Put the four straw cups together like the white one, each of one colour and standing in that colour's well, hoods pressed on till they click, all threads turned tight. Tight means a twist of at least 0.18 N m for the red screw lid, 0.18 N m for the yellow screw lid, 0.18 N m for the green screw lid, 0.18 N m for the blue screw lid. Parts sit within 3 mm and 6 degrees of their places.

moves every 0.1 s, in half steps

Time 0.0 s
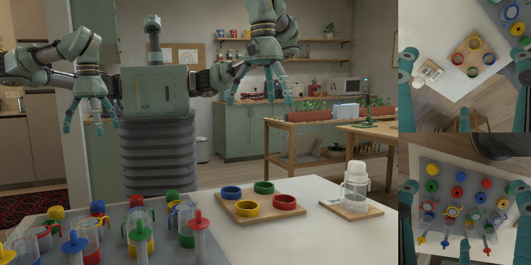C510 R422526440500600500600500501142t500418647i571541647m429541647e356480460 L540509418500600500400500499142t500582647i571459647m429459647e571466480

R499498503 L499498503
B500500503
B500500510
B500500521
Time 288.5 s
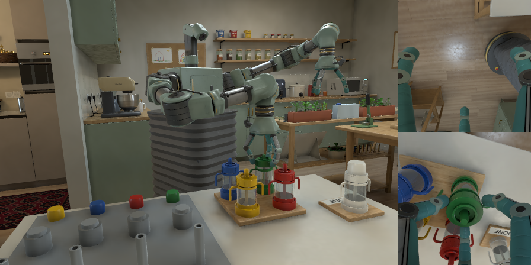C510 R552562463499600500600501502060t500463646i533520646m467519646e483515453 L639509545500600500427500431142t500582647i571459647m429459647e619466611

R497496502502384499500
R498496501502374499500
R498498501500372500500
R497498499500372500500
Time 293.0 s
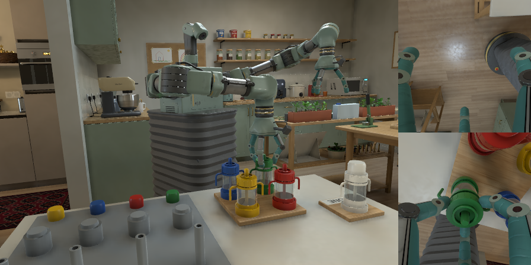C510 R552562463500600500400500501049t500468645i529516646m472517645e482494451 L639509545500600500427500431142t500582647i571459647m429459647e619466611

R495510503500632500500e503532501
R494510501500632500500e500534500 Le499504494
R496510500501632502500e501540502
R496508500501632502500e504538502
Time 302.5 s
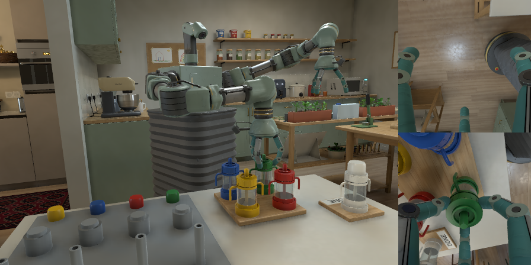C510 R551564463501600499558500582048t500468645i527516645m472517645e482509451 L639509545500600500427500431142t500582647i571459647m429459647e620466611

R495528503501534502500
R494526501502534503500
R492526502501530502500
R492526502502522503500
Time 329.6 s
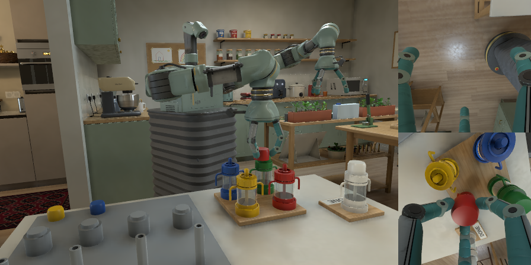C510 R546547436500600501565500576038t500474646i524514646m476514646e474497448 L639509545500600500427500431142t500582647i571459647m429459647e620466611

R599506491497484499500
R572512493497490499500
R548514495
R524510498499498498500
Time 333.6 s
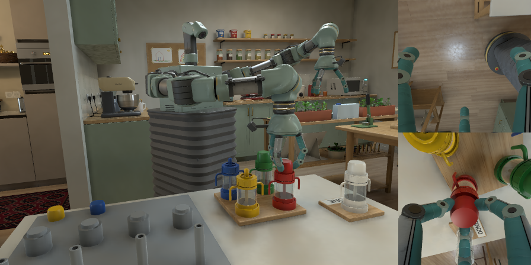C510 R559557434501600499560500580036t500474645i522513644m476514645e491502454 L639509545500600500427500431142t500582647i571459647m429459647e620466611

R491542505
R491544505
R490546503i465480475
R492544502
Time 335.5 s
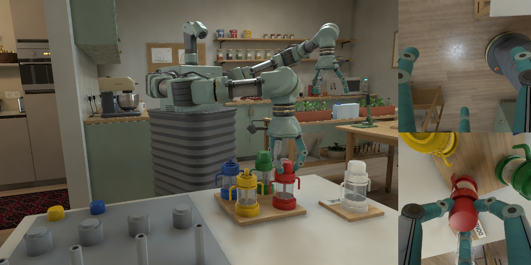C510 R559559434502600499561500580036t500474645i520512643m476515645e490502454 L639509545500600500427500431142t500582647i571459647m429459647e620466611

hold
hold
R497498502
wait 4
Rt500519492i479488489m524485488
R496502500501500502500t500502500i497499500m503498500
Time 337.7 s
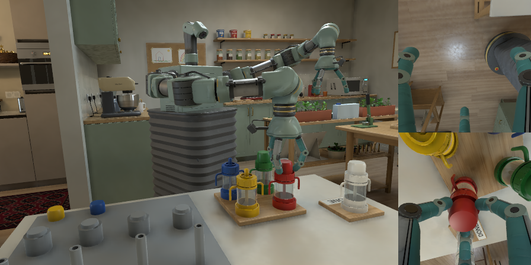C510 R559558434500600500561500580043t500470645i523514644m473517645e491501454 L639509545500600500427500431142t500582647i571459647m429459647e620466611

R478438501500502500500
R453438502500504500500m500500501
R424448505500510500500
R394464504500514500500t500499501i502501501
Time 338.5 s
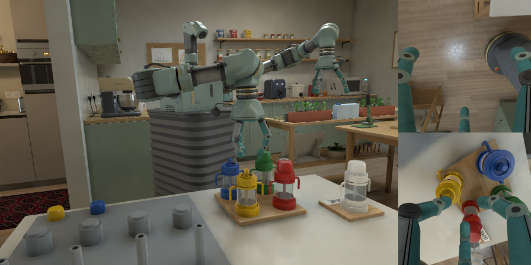C510 R530546435500600500570500571048t500468646i527515646m472517647e460496446 L639509545500600500427500431142t500582647i571459647m429459647e620466611

R366514504501518502500t500499500
R367518506500518500500
R367522506500518500500i501501500
R367524506500518500500
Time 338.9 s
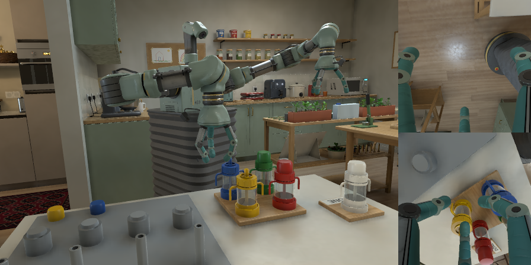C510 R507550436501600499578500563049t500467646i528516646m472517647e437499448 L639509545500600500427500431142t500582647i571459647m429459647e620466611

R367526506501518502500
R369526505501518502500
R369528505501518502500
R369530505500518500500
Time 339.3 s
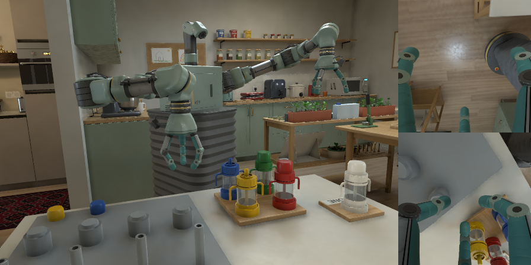C510 R483555436500600500584500554050t500467646i529517646m472517647e415500455 L639509545500600500427500431142t500582647i571459647m429459647e620466611

R370532507500518500500
R371532506500518500500
R371532506500518500500
R371534506500518500500
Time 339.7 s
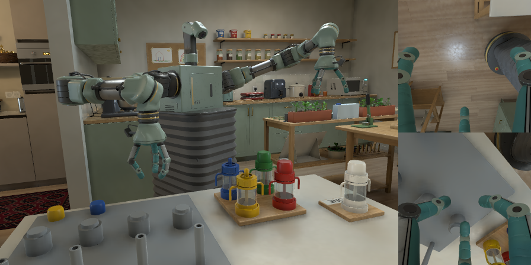C510 R460561437500600500590500544050t500467646i529517646m472517647e396497467 L638509545500600500427500431142t500582647i571459647m429459647e620466611

R371534506500518500500
R371534506500518500500
R373534505500518500500
R381534507500516500500
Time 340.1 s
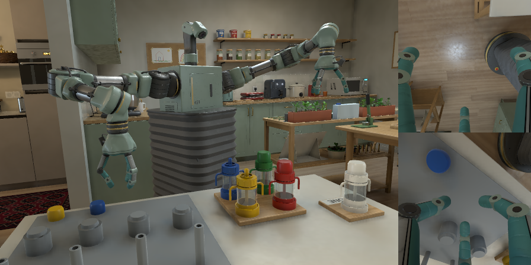C510 R437568438500600500594500534050t500467646i529517646m472517647e383491480 L638509545500600500427500431142t500582647i571459647m429459647e620466611

R396530505500514500500
R417526505500510500500e476488535
R438518504e485498522
R460512503
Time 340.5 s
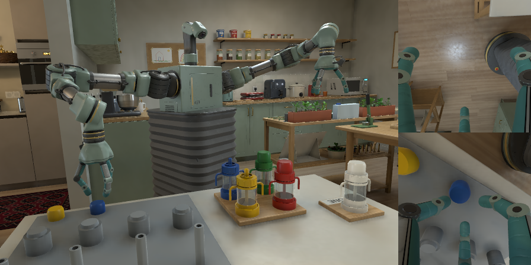C510 R421573438501600500596499527050t500467646i529517646m472517647e378488488 L638509545500600500427500431142t500582647i571459647m429459647e620466611

R479504503
hold
hold
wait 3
R502496503
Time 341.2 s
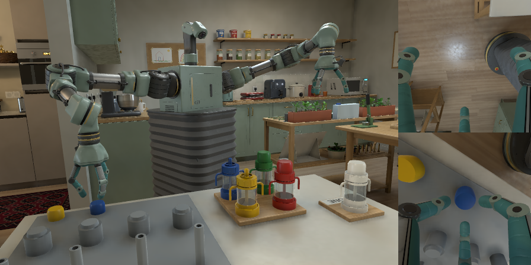C510 R418574438500600500596500527050t500467646i529517646m472517647e377487489 L638509544500600500427500431142t500582647i571459647m429459647e620466611

R504496502
hold
hold
hold
R499514503
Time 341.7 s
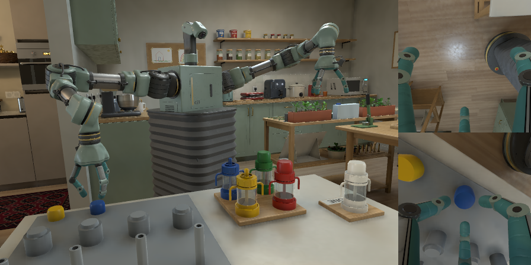C510 R419574438500600500596500527050t500467646i529517646m472517647e377487489 L638509544500600500427500431142t500582647i571459647m429459647e620466611

R499532503
R499546503
R501546502
R499538503
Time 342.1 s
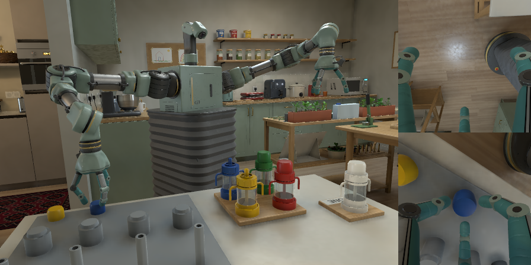C510 R419580438500600500596500527050t500467646i529517646m472517647e379489486 L638509545500600500427500431142t500582647i571459647m429459647e620466611

R499528503
R499514503
hold
hold
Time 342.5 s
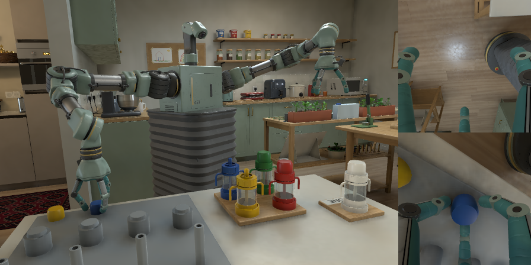C510 R419585439500600500596500527050t500467646i529517646m472517647e379490485 L638509544500600500427500431142t500582647i571459647m429459647e620466611

hold
Rt500508500i493496500m508495499
Rt500501500i498499500m503498499
Rt500505499i493496498m507496498
Rt500501500i499499500m501499500
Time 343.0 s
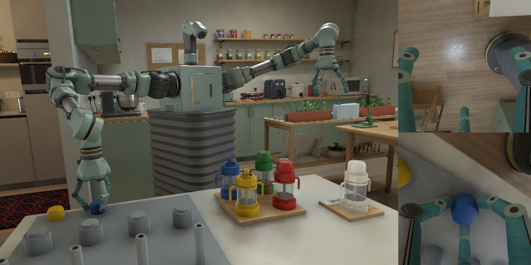C510 R419585439500600500596500527042t500471646i525515646m476514646e379490485 L638509544500600500427500431142t500582647i571459647m429459647e620466611

Rt500505499i494497499m506497499
Rt500509497i490494496m510494496
Rt500510497i487493495m513493495
Rm512493495
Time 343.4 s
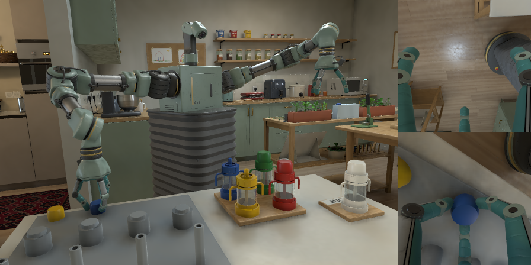C510 R419585439500600500596500527039t500472646i524514646m477513646e379490485 L638509544500600500427500431142t500582647i571459647m429459647e620466611

hold
hold
R504482502
R512464505
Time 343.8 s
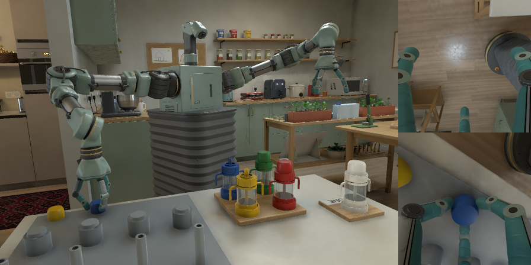C510 R419585439500600500596500527038t500473646i524514646m477513646e379490485 L638509544500600500427500431142t500582647i571459647m429459647e620466611

R535446508500494500500
R561440513500488500500
R589440517500480500500
R606442519500476500500
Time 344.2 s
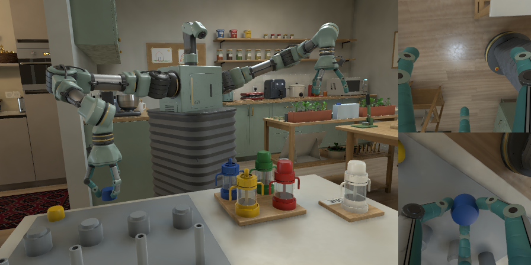C510 R430574440500600500594500535038t500473646i524514646m477513646e380489484 L638509545500600500427500431142t500582647i571459647m429459647e620466611

R613446519500474500500
R618448519500474500500
R619452521500474500500
R620454523500474500500
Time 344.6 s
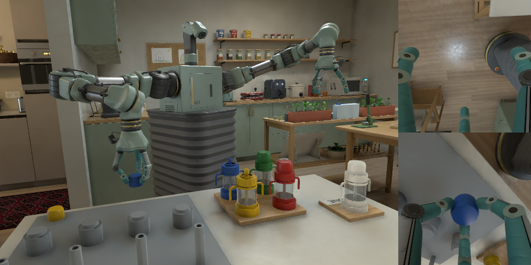C510 R451565443500600500587500549038t500473646i524514646m477513646e387493475 L639509544500600500427500431142t500582647i571459647m429459647e620466611

R620458523500474500500
R622458522500474500500
R622460522500474500500e598526426
R622462522500474500500
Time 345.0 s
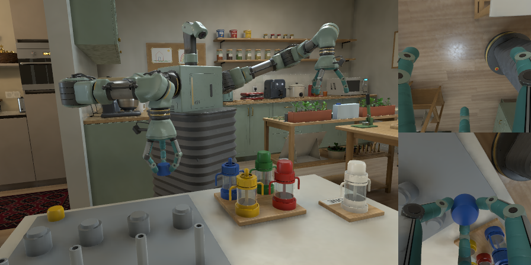C510 R470559447500600500579500561038t500473646i524514646m477513646e401500463 L639509544500600500427500431142t500582647i571459647m429459647e620466611

R622464522500474500500
R622464522500474500500i489492495m512495495
R624466522500474500500
R623468521499474498500
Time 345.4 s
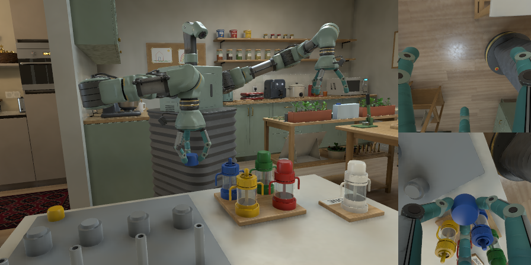C510 R492553450499600500568500573038t500473646i524514646m478514646e422501452 L639509545500600500427500431142t500582647i571459647m429459647e620466611

R622472522499474498500
R616476520499474498500
R604482520500478500500
R588488516500482500500
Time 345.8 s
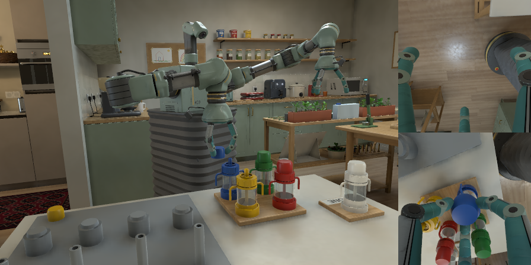C510 R515549454500600500555500583038t500473646i524514646m478514646e444500447 L639509545500600500427500431142t500582647i571459647m429459647e620466611

R565498513
R544504509
R522506506
Ri488494496m511494496
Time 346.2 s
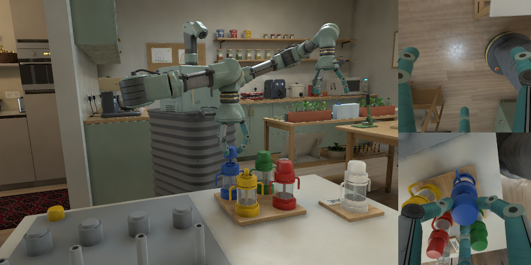C510 R523550455500600500552500585038t500473646i524514646m478514646e454500446 L639509545500600500427500431142t500582647i571459647m429459647e620466611

hold
hold
hold
R498498501500498500500
Rt500517492i477487488m521487489
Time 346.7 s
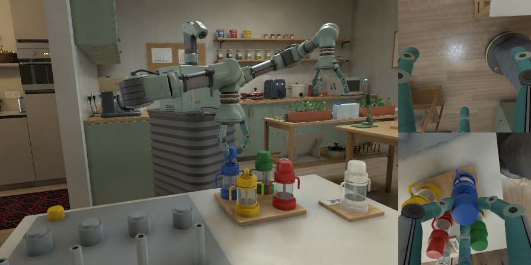C510 R523550455500600500552500585038t500473646i524514646m478514646e454500446 L639509545500600500427500431142t500582647i571459647m429459647e620466611

R498502501t500528485i465480476m533480477
R497502499t500532481i461477470m538478471
R497506499t500532482i462477471
R497506499
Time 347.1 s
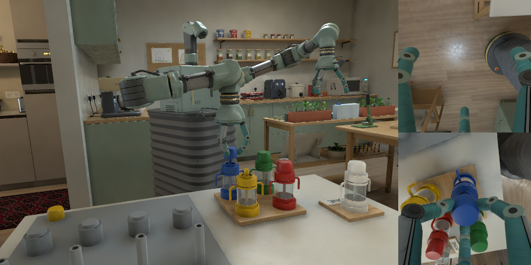C510 R523551455500600500552500586036t500475645i523515645m478513645e454501446 L639509545500600500427500431142t500582647i571459647m429459647e620466611

R498508501t500531483i462476471
R498508501
R498508501
R498508501
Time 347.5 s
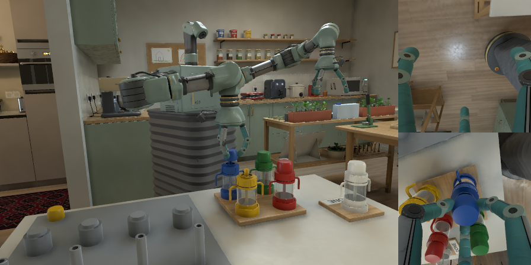C510 R523553455500600500552500586036t500475645i523515645m478513645e453502446 L639509545500600500427500431142t500582647i571459647m429459647e620466611

R498508501
R498510501
R498510501
R498510501
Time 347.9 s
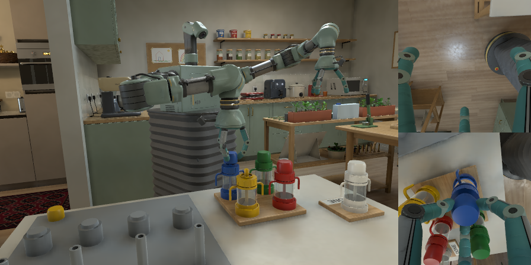C510 R523555454500600500552500586036t500475645i523515645m478513645e453503447 L639509545500600500427500431142t500582647i571459647m429459647e620466611

R499508503
R499508503
R498510504
R497512502
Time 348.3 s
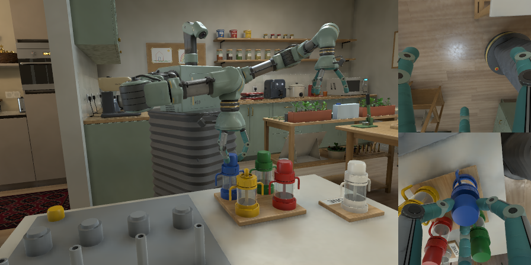C510 R523556454500600500552501585036t500475645i523515645m478513645e453504447 L639509545500600500427500431142t500582647i571459647m429459647e620466611

R497514502
R495518503i463476472m539479471
R496522505
R496524505
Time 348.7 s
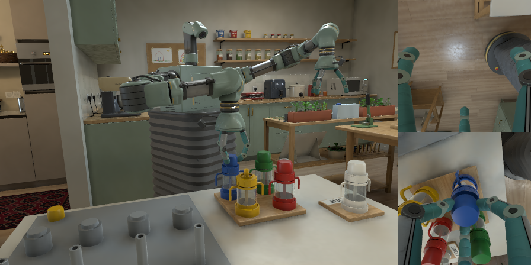C510 R523557455500600499552501586036t500474645i523515645m478513645e453505447 L639509545500600500427500431142t500582647i571459647m429459647e620466611

R495524503i463477473m537478472
R495528503
R493532504
R493534504
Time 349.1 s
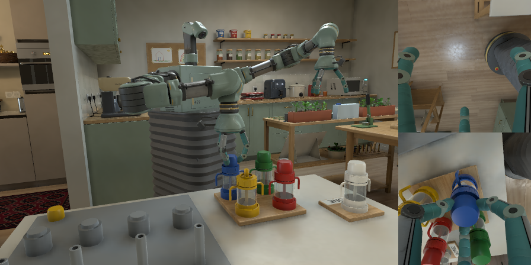C510 R523558455501600499552501586036t500474645i522514644m478512645e453505447 L639509545500600500427500431142t500582647i571459647m429459647e620466611

R493536504
R491540505
R491542505
R490540506
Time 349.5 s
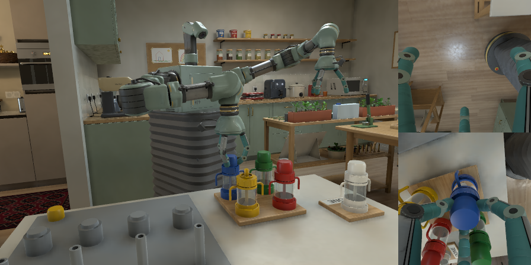C510 R523559455501600499552501586036t500473645i522516644m478511644e453506447 L639509545500600500427500431142t500582647i571459647m429459647e620466611

R490542506
R490542506
R498500497500500500500
R496498498503500501500
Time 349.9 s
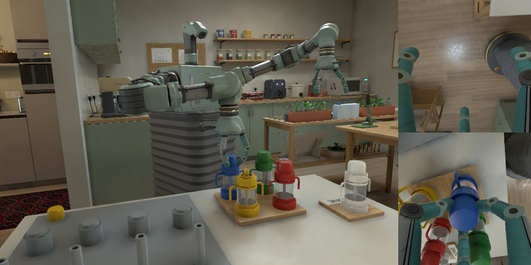C510 R523559455501600498551501586036t500473645i520515643m478510644e453507447 L639509545500600500427500431142t500582647i571459647m429459647e620466611

hold
hold
hold
hold
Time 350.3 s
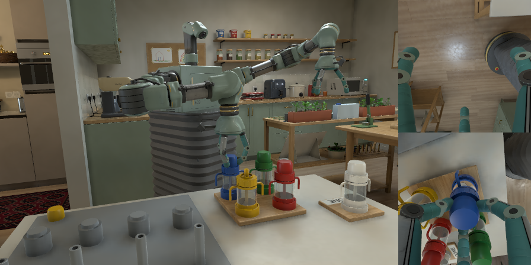C510 R523559455501600500552500586036t500473645i521516644m478510644e452506447 L639509545500600500427500431142t500582647i571459647m429459647e620466611

hold
R498498501
hold
hold
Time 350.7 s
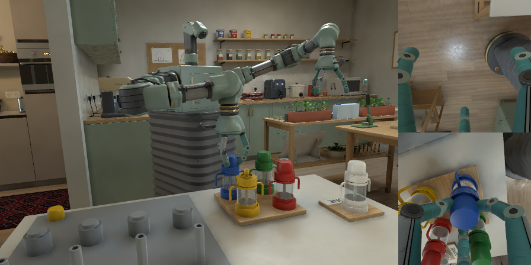C510 R523559455501600500552500586036t500473645i521516644m478510644e453506447 L639509545500600500427500431142t500582647i571459647m429459647e620466611

hold
Rt500532483i466477475m536482475
R497500502t500516494i482488491m519490491
R497502502501500502500t500499500i499500500m501500500
Rt500498500i501500500m499501500
Rt500498500i502501500m499501500
